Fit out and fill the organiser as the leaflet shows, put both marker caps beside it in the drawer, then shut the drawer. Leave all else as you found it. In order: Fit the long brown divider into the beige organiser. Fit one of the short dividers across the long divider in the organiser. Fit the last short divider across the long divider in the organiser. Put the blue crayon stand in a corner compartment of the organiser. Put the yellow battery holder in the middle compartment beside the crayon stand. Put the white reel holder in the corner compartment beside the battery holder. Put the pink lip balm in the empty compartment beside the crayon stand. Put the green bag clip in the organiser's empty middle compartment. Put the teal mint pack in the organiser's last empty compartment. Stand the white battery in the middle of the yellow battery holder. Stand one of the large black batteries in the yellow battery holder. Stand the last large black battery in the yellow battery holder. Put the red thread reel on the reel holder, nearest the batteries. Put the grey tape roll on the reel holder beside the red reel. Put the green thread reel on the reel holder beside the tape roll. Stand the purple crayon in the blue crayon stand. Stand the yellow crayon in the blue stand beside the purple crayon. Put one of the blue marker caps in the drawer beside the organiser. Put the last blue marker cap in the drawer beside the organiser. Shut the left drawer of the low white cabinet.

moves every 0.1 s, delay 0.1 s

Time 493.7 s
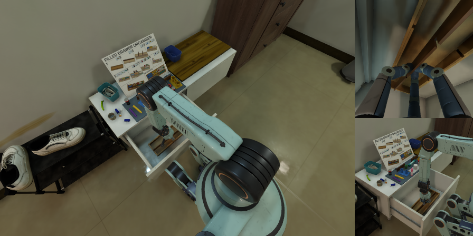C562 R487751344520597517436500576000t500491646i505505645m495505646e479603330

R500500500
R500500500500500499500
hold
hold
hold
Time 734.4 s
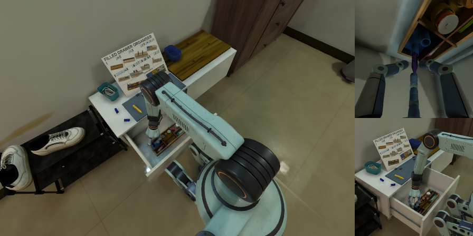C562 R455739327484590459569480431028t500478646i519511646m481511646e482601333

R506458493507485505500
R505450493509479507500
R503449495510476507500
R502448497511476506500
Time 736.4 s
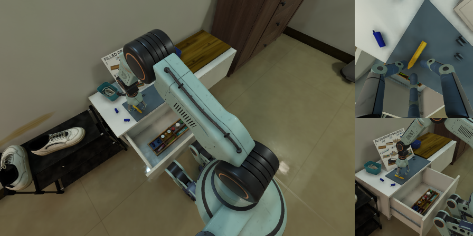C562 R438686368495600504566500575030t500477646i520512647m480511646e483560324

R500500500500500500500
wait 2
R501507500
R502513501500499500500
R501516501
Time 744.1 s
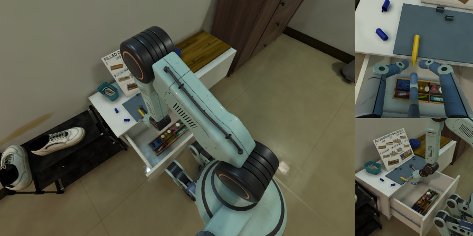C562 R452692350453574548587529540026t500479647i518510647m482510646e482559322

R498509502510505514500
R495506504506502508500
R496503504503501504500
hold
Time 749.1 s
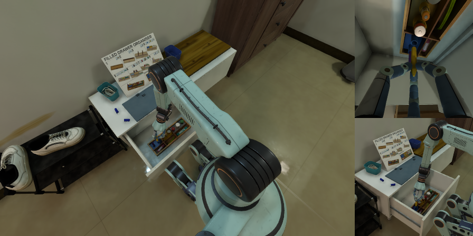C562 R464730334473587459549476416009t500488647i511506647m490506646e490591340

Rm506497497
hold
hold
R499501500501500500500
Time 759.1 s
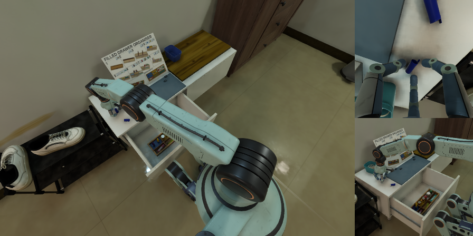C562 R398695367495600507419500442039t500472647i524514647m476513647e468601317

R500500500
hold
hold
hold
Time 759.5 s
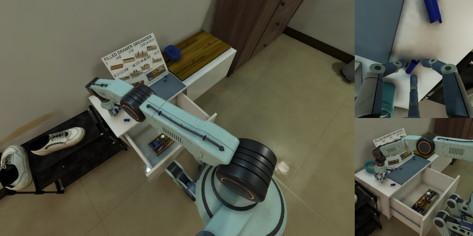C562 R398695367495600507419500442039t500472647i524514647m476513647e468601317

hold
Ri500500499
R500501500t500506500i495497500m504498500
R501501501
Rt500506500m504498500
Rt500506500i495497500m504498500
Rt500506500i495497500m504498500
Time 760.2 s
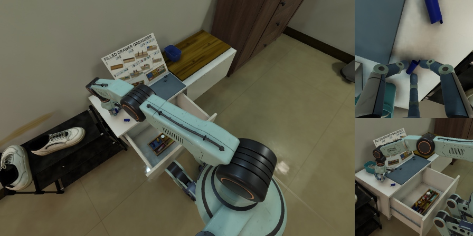C562 R398696367495600507419500442029t500479647i519511647m480511647e468601317

Rt500506500i495497500m504498500
Rt500501500i499499500m504497500
Rt500500499m505497500
Rm505497500
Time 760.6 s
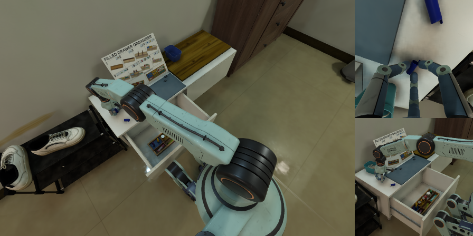C562 R398695368495600507419500442022t500482648i517510648m484510647e468601317

Rm505496499
Rt500504499i496497498m504497498
Rt500508497i491495496m507495495
Rt500509496i490494495m509494494
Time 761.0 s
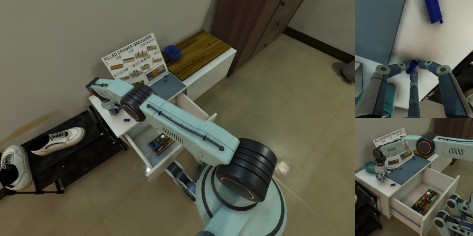C562 R398696368495600507419500442020t500481647i516509647m486509648e468601317

Ri493495496
Ri497496498m508492495
Rt500508497i498495499
Rm507491495
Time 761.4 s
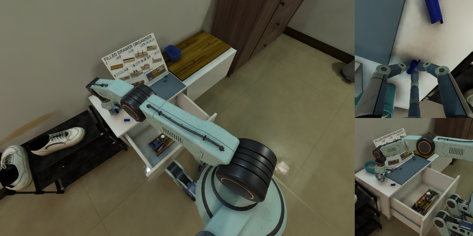C562 R398696368495600507419500442016t500483646i511509645m487510647e468601317

R500499500
R500492500
R502485499
R510480491498497498500t500509496i499495498m507490495
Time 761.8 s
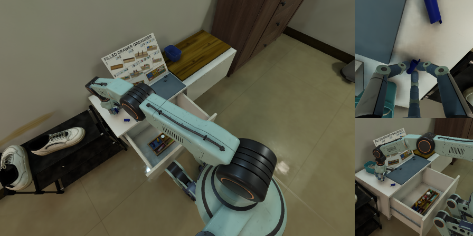C562 R398693367495600507419500442016t500482647i511508646m487509647e468599317

R521480481496495497500
R531486472495494495500
R537493467494493494500t500510496i498494498m508489494
R539497465493492494500t500511495i496494497m509488493
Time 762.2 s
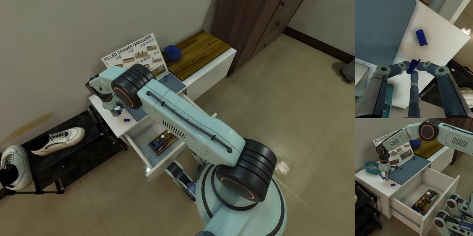C562 R409687358500600501423501436016t500482647i512508645m487509647e469580317

R539499465493493494500i496493497m510487492
R539500464494493495500
R539500464494493496500
R541500464494493496500i497493497
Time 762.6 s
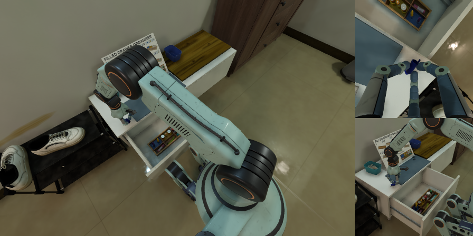C562 R426686342507600493431499428016t500482647i511508645m487508647e473564315

R540500465495494496500
R539501465495494496500
R539502465494493496500i498493498m510487492
R539505465494493496500
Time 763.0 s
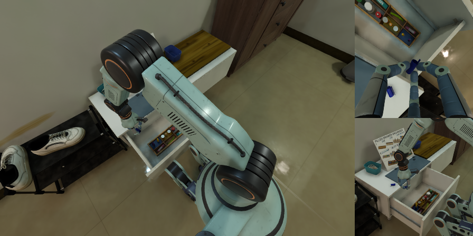C562 R443687326512598487438497421016t500482647i511508645m487508647e477553312

R538508466495493497500
R537513467495493497500t499509496i501495499m507491495
R536519468494493497500t499509496
R532528471495493498500t499509496
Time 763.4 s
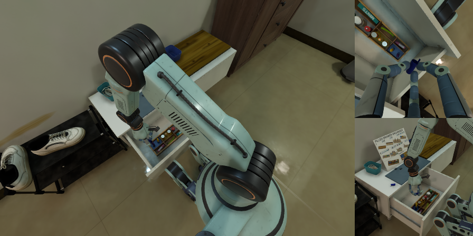C562 R460691311518596481447493415016t500482647i512508646m487509647e478549310

R526536477496493499500t499509496i500496499
R517543485497494499500
R509549492498495500500t499511495i499495499m508489494
R504552497499496502500t499512495i498494498m509488493
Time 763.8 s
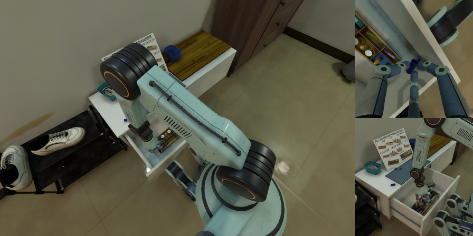C562 R470708302522595477455489411016t500482647i512508646m487509647e473561312

R501552499500497503500t499512495i497493498m510488493
R500553500501496504500t499512495
R500553500501496504500t499512495i498494498
R500550500501497504500t499512494m510487492
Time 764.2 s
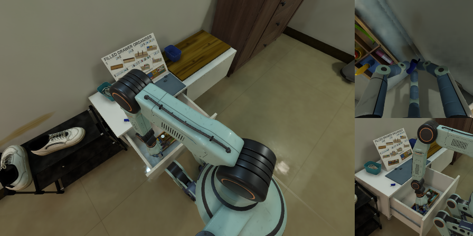C562 R471731302520596478461487409016t500482647i512507646m488508647e467582315

R500548500502497504500
R500542500502498503500
R500533500501499502500
R500522500
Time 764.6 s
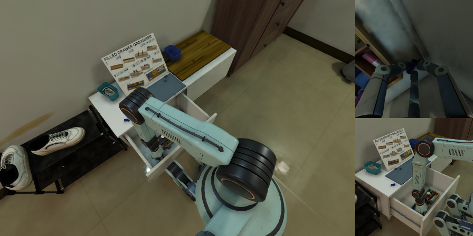C562 R470751302517597480465487407016t500482646i512508646m488508647e467602315

R500513500
R500506500t499510496i499495499m508489494
Rt499509497i500496499m506491495
Rt499509497
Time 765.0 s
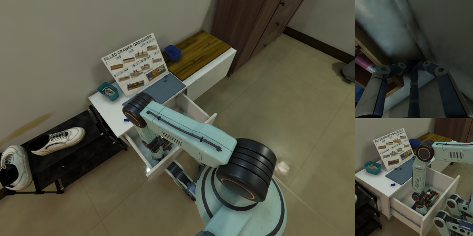C562 R470756302516597480466487407016t500482647i512508646m488508647e467609315

Rt499510496
Rt499508496i500497499m505493496
Rt500503499i500499500m502498499
R500499500t500499500i501500500m499500500
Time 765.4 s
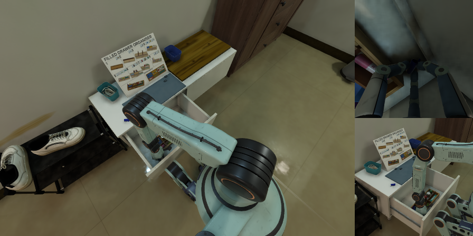C562 R470756302516597481466487407016t500482647i513508646m487509647e467609315

Rt500497500i503502500m497501500
Rt500495500i505503500m495502500
Rt500494500i507504501m492503500
Rt500498500m494502500
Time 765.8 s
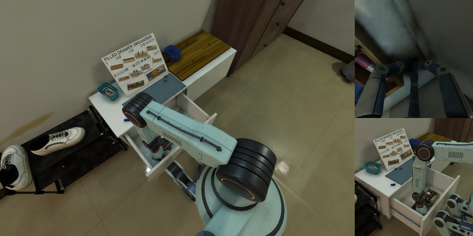C562 R470756302516597481466487407024t500477647i516510646m484510647e467609315

Ri503501500m497501500
hold
R500499500t500496500i504502500m496502500
R500492500
R498482502
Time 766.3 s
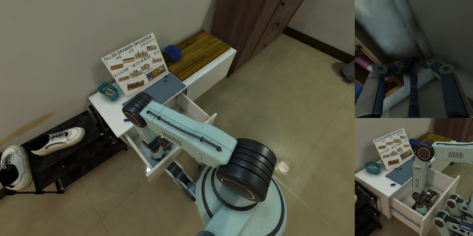C562 R470756302516597481466487407033t500475647i521512646m479512647e467609315

R494468506500498501500i502501500
R491457510501497502500
R491451510501496502500
R493448507500496502500
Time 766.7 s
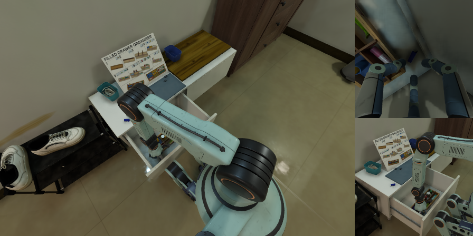C562 R468743304514597482468487406040t500472647i524514647m476514647e467595316

R497447504500496502500
R499445502501495502500
R499445501501495502500
R497447502500495502500
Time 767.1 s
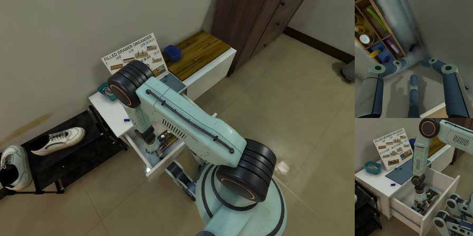C562 R466719307512598484475488404040t500472647i524514647m476514647e470572315

R491449507500494502500
R485452513501494502500
R476460521501494503500
R469469527501493503500
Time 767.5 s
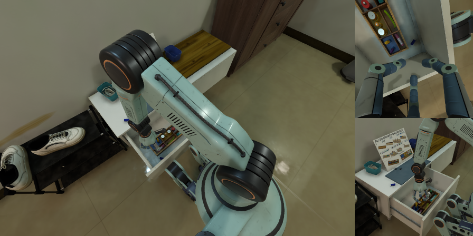C562 R462697310509599487483488402040t500472647i524514647m476514647e477551311

R464480532501493503500
R461488535501494503500
R460494536501495503500
R459498536502495503500
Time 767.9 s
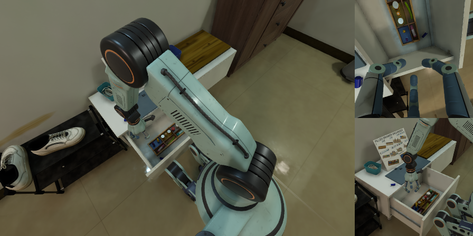C562 R447687323505599489493489401040t500472647i524514647m476514647e480548311

R460500535502495503500
R461501535502495503500
R462502534502495503500
R465503531502496502500
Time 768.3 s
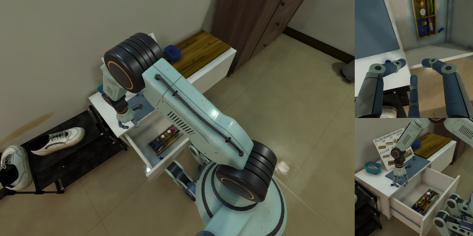C562 R430686339503600491501491400040t500472647i524514647m476514647e476558314

R474504522501497502500
R484505514501498502500
R493504507
hold
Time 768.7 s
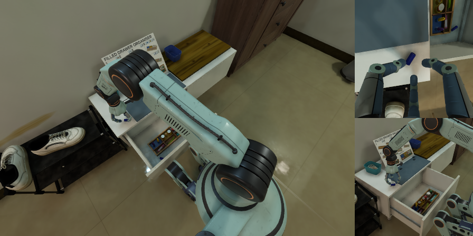C562 R418688349501600493507493401040t500472647i524514647m476514647e473569317

hold
hold
hold
R500506499500502500500
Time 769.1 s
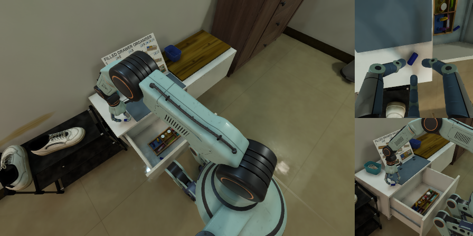C562 R418688350500600493507493400040t500472647i524514647m476514647e472569317

R500513498500503500500
R499516499500502500500
R500515499
R501509499
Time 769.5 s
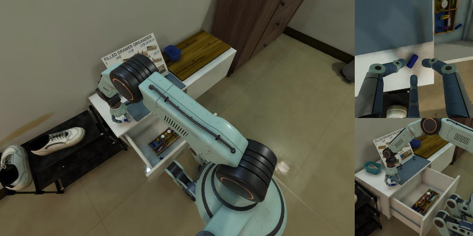C562 R418693349500600493504493400040t500472647i524514647m476514647e472573317

hold
R500500500
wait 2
R500501500
R500502500
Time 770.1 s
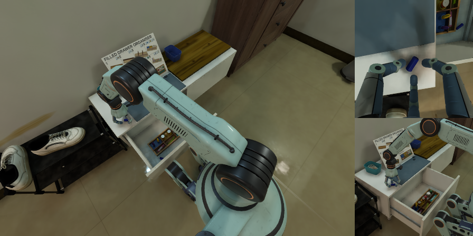C562 R418695349500600493504493400040t500472647i524514647m476514647e471574318

R500503500
R500503500
R500500500
hold
hold
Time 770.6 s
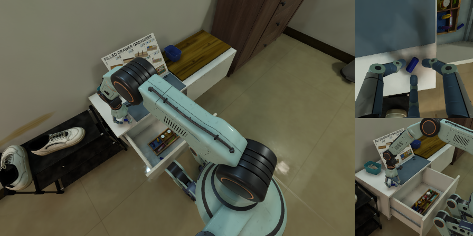C562 R418696349500600493504493400040t500472646i524514647m476514647e471575318

hold
Rt500500499
hold
R500501500t500503500i498499500m502499500
R500501501t500504500i496497500m505497500
Rt500504500
Rt500505500i496497500m505497500
Rt500504500i495498500m505497500
Rt500504500i495498500m505497500
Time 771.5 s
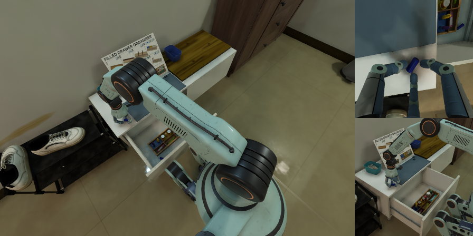C562 R418696349500600493504493400030t500477646i520511647m481511647e471575318

Rt500505500i495498500m505497500
Ri495497500m505497500
Rt500499500i495497500m501500500
Rt500503498i497498498m505497497
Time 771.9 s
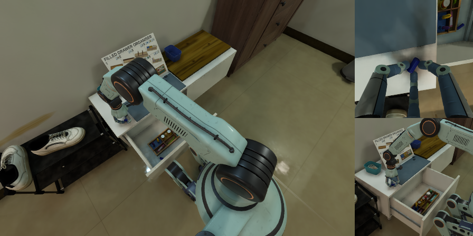C562 R418696349500600493504493400020t500481647i515509647m485509648e471575318

Rt500507497i494495496m509494495
Rt500511495i491494494m512492493
Rt500511495m511491493
hold
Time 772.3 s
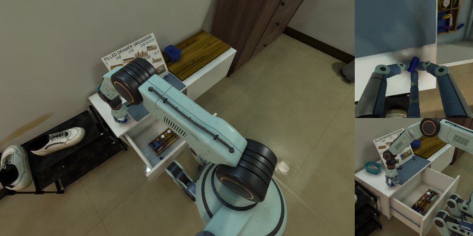C562 R418696349500600493504493400015t500482646i511508645m488509646e471575318

Rt500508497i497495498m506491496
Rt500507498i499495499m504491497
hold
Rt500509496m503491496
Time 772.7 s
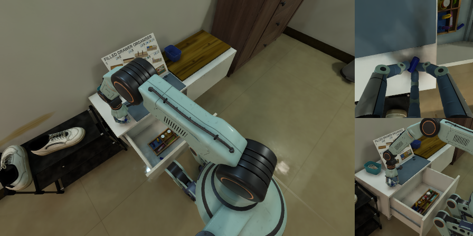C562 R418696349500600493504493400014t500482646i510508645m489509646e471575318

R502496499500501500500t500509496i500495498
R506490497499503500500
R516489489497508500500
R528491480496514501500t500508497i501495499m503490497
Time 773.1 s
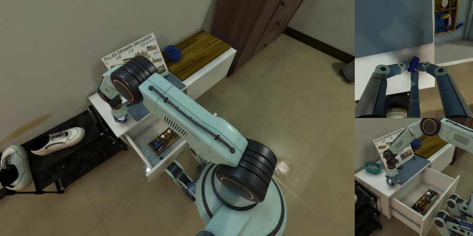C562 R419694349500600493502493400014t500482646i510508645m489509646e472572318

R537497474495520501500
R541504471495524500500t500509496i500495499m504489496
R538517474497528500500m503491496
R531531478499532501500i500495499
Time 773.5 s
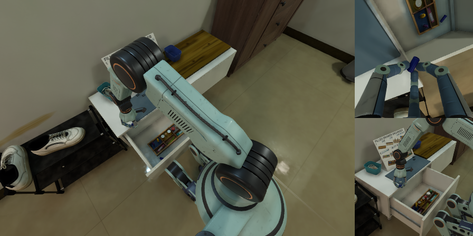C562 R434693338495599487474486404015t500481647i511508645m489508646e477559317

R521543485501533501500t500510496i499494499m505490496
R512550491504531501500t500511495i498493498m506489495
R505552496507528501500i497493497m507488494
R502553498508527501500i498493497m506488494
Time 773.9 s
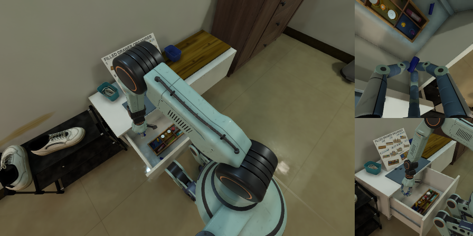C562 R443707332489599491437486424014t500482646i511507645m489508646e475566319

R498553501510525502500
R494553503512524502500
R490550507513522503500
R486547512513519505500
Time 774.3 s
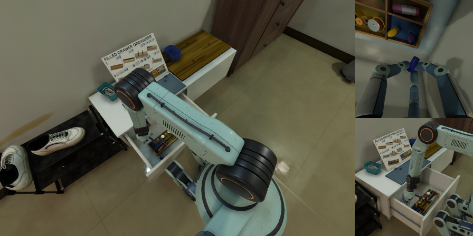C562 R443733332487598512410493457014t500481646i511507645m489508646e468587317

R486542511511513505500
R491535506506507503500
R495526503503503502500t500512495i499493498m506488495
R497516501
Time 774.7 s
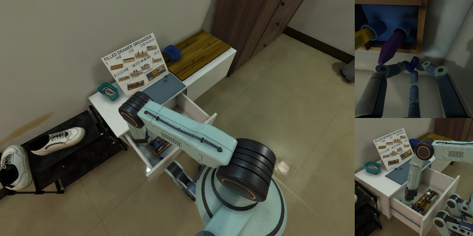C562 R439752336487595528403493477014t500481646i511507645m489508646e466607313

R498508500t500511495i500493498m505489495
Rt500509496i501495499m503492497
hold
hold
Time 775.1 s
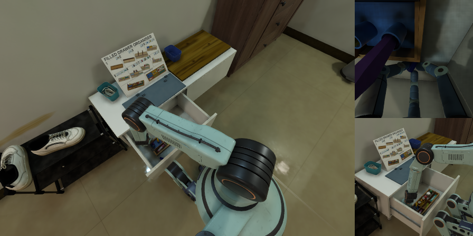C562 R438756337486594530403493477014t500481647i511507645m489508646e466612312

Rt500506497i501497499m502495498
Rt500501500i500499500m500499500
Rt500498500i501501500m498501500
R500499500t500496500i503502500m496501500
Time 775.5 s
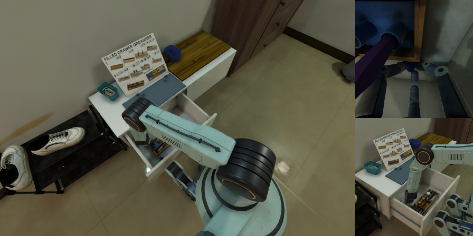C562 R438756337486594530403492477015t500481647i511507645m489508646e466612312

Rt500495500i507504500m493503500
Rt500496500i507503501m493503500
Rt500499500i506502501
Rt500501500
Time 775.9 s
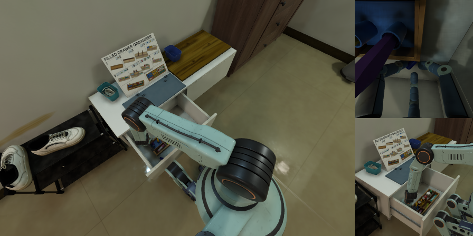C562 R438756337486594530403492477027t500475647i517511646m483511646e466612312

R500499500
R500492500
R501483499
R506471494499503501500
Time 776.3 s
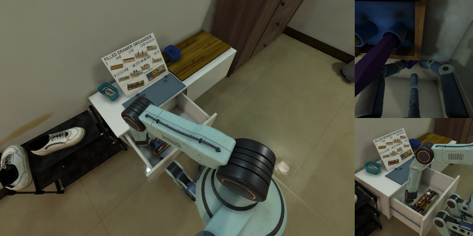C562 R438755337486594530403492477030t500476647i520511646m480512646e466611312

R511462488498506502500
R511454487498508502500
R509451490498509502500
R506448494497510503500
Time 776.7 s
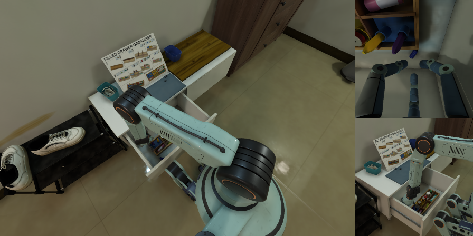C562 R442739333485595529402489484030t500476647i520511646m480512646e465594313

R504448497497511503500
R504447500497512503500
R508448503496512503500
R519454507496513504500
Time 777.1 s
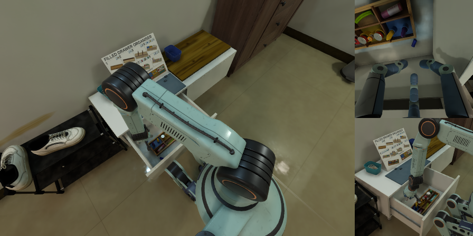C562 R444716331485595528401484501030t500476647i520511646m480512646e468571311

R530462510496515504500
R540471513496515504500
R546479515496514504500
R550487517496514503500
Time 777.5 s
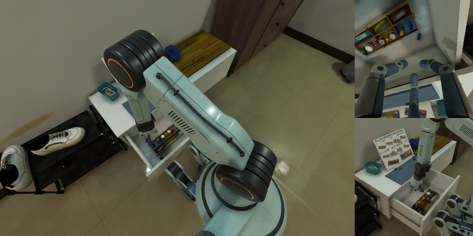C562 R456699335484595525405478522030t500476647i520511646m480512646e479553314

R550492517496513503500
R550495516496512503500
R551497516496512503500
R550500517497511502500
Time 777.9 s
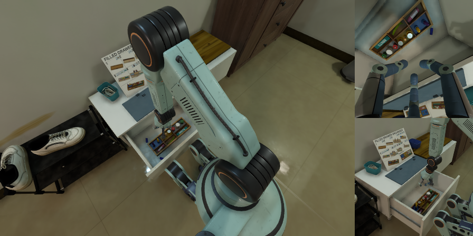C562 R478694342483596522413475542030t500476647i520511646m480512646e492547323

R550500517497511502500
R551500517497512502500
R550500516497511502500
R549501516497511502500
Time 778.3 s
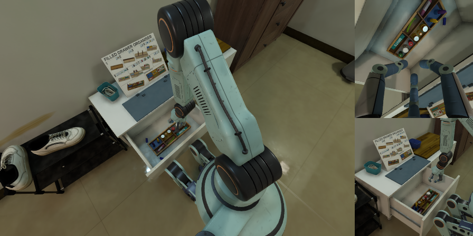C562 R501694349483596521423474558030t500476647i520511646m480512646e506547333

R546500515497510502500
R534500511498507502500
R522500507499505501500
R510500504
